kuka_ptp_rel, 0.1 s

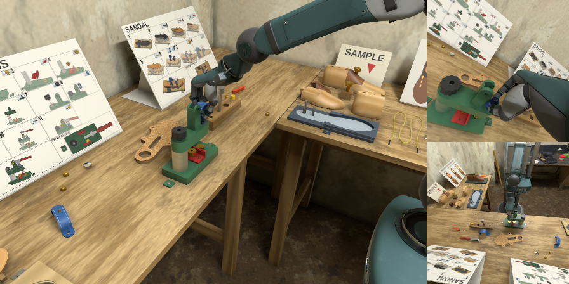R joints 7 14 107 19 10, 625 -46 139, 7 10 -99, 97 -25 4, 6, tips 16 31 123, 16 61 124, 7 45 62. Torso joints 484. Base. Camera 217 602 554, 41 -73 -55, -86 -51 3

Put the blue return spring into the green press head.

PTP_REL {A1 0.00, A2 0.21, A3 -0.43, A4 0.56, A5 -0.02}
GRIP(0.0)
